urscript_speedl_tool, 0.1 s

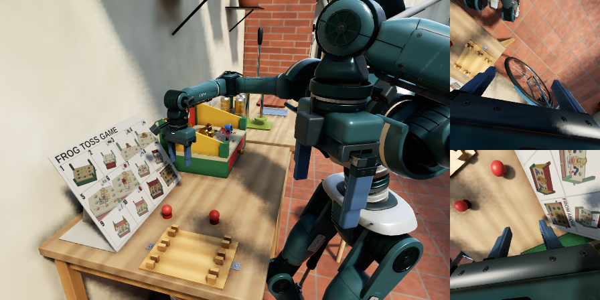R -148 422 863, 1 100 0, -84 0 54, 54. L 137 209 334, 0 100 -1, 24 -1 -97, 110. Base. Camera 563, 0 40 91, 100 -1 0

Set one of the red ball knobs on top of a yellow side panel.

speedl(in_tool([0.220, -0.062, 0.117, -0.01, 0.01, -0.54]), a=5) # right
rq_move(131) # right
speedl(in_tool([0.000, 0.000, 0.000, 0.00, 0.00, 0.00]), a=5) # left
rq_move(0) # left
set_base([0.000, 0.000, 0.00])
